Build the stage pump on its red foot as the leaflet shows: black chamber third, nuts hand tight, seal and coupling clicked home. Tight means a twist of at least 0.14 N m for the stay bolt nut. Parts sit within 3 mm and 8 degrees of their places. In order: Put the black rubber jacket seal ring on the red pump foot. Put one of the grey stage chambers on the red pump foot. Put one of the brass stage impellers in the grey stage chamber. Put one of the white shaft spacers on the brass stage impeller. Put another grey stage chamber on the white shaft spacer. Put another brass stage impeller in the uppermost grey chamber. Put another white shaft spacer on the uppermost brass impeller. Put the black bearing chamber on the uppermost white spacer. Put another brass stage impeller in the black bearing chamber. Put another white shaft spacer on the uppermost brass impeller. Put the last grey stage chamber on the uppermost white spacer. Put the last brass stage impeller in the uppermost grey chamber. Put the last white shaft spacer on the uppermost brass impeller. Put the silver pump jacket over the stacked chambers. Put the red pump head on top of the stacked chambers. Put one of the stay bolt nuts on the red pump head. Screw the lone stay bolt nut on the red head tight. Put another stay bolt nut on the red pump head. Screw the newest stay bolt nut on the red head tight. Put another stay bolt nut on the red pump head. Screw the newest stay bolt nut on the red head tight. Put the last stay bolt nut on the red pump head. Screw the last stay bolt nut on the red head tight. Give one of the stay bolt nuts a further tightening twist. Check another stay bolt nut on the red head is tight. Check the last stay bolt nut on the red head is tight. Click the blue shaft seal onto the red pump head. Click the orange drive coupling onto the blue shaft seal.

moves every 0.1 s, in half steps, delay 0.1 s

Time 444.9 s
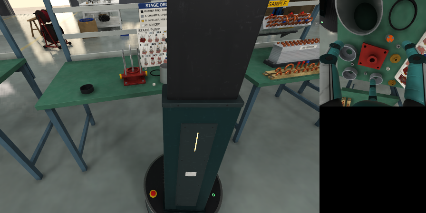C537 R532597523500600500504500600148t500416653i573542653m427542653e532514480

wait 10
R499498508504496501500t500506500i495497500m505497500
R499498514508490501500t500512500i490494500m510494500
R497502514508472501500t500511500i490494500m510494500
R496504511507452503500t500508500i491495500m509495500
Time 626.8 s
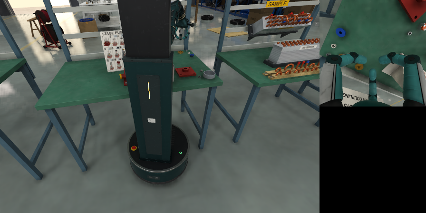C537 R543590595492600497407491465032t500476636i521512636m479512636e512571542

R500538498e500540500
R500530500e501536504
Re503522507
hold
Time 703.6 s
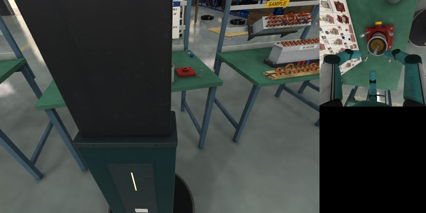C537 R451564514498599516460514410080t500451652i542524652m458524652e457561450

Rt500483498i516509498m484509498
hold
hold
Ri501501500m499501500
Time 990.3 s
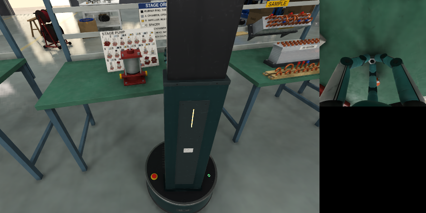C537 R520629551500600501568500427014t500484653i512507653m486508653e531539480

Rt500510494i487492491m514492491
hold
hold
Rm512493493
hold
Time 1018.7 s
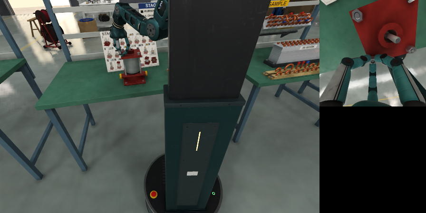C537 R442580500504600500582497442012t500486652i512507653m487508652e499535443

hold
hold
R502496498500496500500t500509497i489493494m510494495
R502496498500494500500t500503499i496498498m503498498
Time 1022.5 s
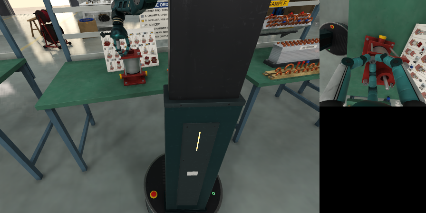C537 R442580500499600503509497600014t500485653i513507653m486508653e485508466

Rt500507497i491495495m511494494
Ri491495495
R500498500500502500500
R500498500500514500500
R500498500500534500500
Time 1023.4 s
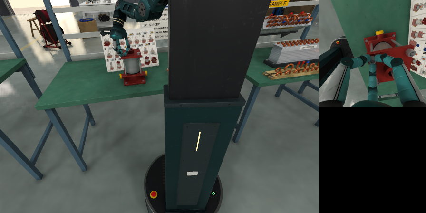C537 R442580500501600504558496581012t500485652i512507652m487507653e491518461

R500500500500616502500t500510495i487493493m514492492
R500500500500616500500i487492492
R502498500500614500500
R502498500500614500500
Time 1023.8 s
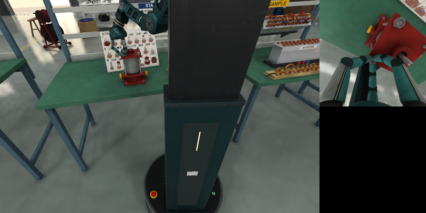C537 R442580500504600502599496511012t500486652i512507652m487507652e498530451

R500498500502602500500
R500498500502580500500
R500498500502552500500
R500498500502524500500
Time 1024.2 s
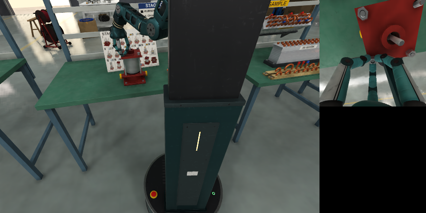C537 R442580500504600500585497447012t500486652i512507652m487507652e499535444

hold
hold
R500498500500496500500t500507497i490494495m511493494
R500498500500494500500t500503499i497498498m504498498
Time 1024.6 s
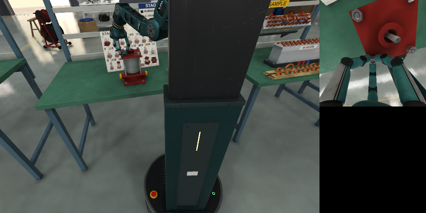C537 R442580500504600500582497442012t500486652i512507652m487507652e499535443

R500498500500492500500t500499500i501500500m499500500
R500498500498486500500t500499500m499501500
R500498500498456500500t500498500i501501500m499501500
R500500498500420500500t500498499i502501499m498501499
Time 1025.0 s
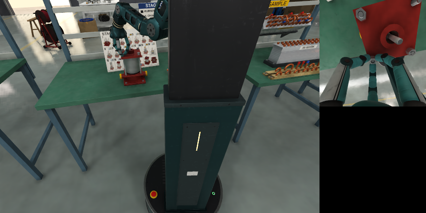C537 R442580500504600500587497451016t500484652i514508653m485508653e499535443

R500500498500398500500t500495499i505503499m495503499
R500500500500388500500t500495500i506503500
R500500502500384500500i504502500m497502500
R500500502498384500500
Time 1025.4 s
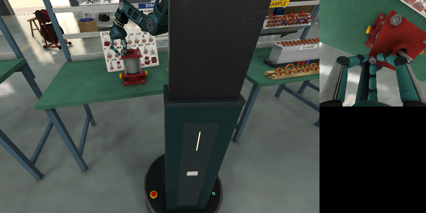C537 R442580500503600503597496523026t500479652i519511652m481511652e498531450

R500500500498386500500
R500500500500386500500
R500500500500386500500
R498498500498394500500
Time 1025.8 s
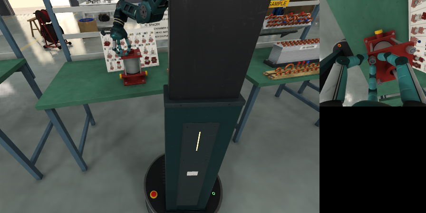C537 R442580500500600504547496588028t500478652i520511652m481511652e492520460

R498498500498432500500
R500498498
R502500498500496500500
hold
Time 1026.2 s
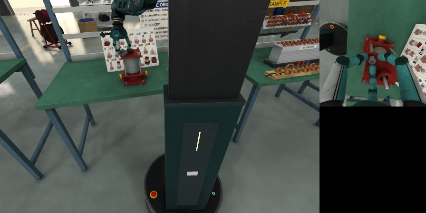C537 R442580500499600503509497600028t500478652i520511652m481511652e485509465

hold
hold
hold
Rt500504500i496498500m503498500
hold
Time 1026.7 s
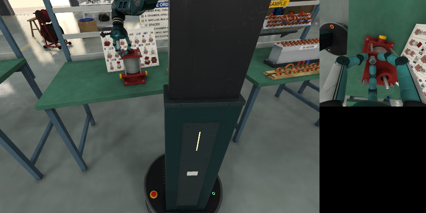C537 R442580500498600503509497600028t500478652i520511652m481511652e485509465

R500500500t500504500m504498500
Rt500504500i496498500m504498500
Rt500504500i496498500m504498500
Rt500504500i496498500m504498500
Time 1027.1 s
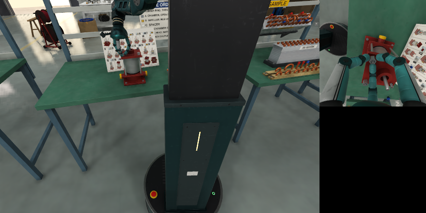C537 R442580500498600503509497600018t500483652i516509652m485509652e485509465

Rt500499500i496498500m499500500
Rt500501500i499500500m501499500
Rt500505498i495497497m507496497
Rt500509496i491495494m511493494
Ri491495495
R500500500500502500500
R500500500500516500500
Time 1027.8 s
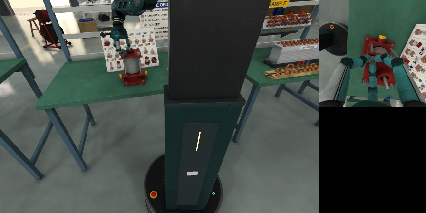C537 R442580500498600503509497600012t500486652i512507652m487508652e485509465

R500500500500534500500
R500500502500560500500
R500500502500590500500
R500500502500608500500
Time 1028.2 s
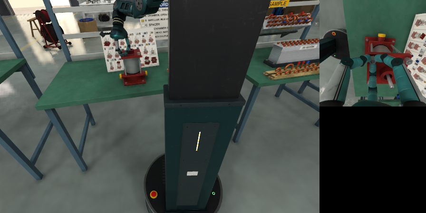C537 R442580500500600503533497594012t500486652i512507652m487508652e488514463

R500500500502614500500t500508496i491495495m511493494
R500500500502616500500t500510495i489494494m512492493
R500500500500616502500i488493493m513492492
R500500500500614502500t500510495m513492492
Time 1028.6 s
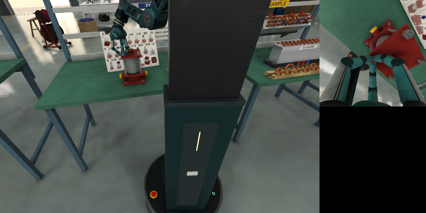C537 R442580500503600503591496541012t500486652i512507652m487508652e496528454

R500500500502614500500m513492492
R500500500502602500500
R500500500502580500500
R500500500500552500500
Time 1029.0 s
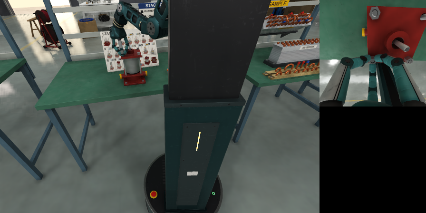C537 R442580500504600501593497463012t500486652i512507652m487507652e499534445

Rt500509496i490494495m511493494
R500498500500506500500t500507497i492495496m509494496
Rm509494495
Rm509494495
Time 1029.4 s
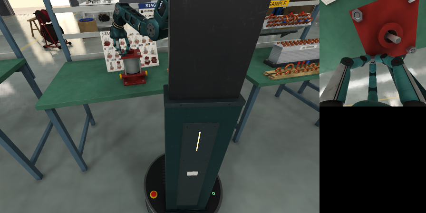C537 R442580500504600500582497442012t500486652i512507652m487508652e499535443

R500500500500498500500t500504499i496497498m505497498
R500500500500494500500t500501500i499500500m501500500
R500500500500492500500t500499500i501500500m499500500
R500500500500492500500t500498499i501501499m499501499
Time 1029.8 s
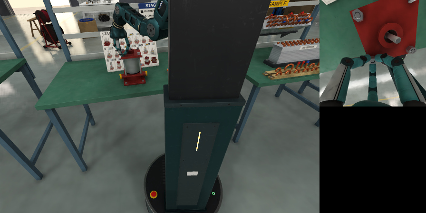C537 R442580500504600500583497444014t500485653i513507652m486508653e499535443

R500500500500474500500t500498499i502501499m498501499
R500500500500438500500t500497500i502501500m498501500
R500500500500408500500t500495500i505503500m496502500
R500500500498392500500
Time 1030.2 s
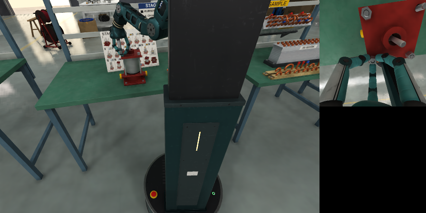C537 R442580500504600501593497464019t500483652i515509652m484509652e499535445

R500500500498386500500t500497500i503502500
R500500502500384500500
R500500500500384500500
R500498500498386500500
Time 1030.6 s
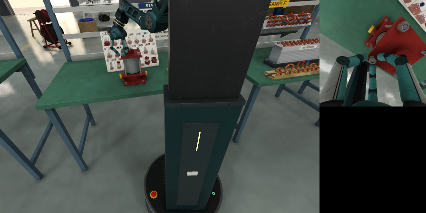C537 R442581500503600504590496543027t500478652i519511652m481511652e497528454

R498498500498386500500
R498500502500386500500
R500498500500410500500
R500498498498454500500
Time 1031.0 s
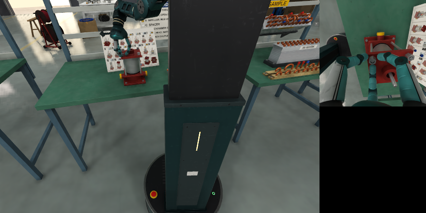C537 R442581500499600504529496596027t500478652i519511652m481511652e488514463

hold
hold
hold
R500498500500500500500
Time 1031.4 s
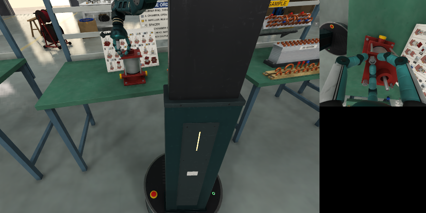C537 R442580500499600503509497600027t500478652i519511652m481511652e485508466

Rt500502500i499499500m502499500
Rt500504500i497498500m504498500
R500502500t500504500
Rt500504500i497498500m504498500
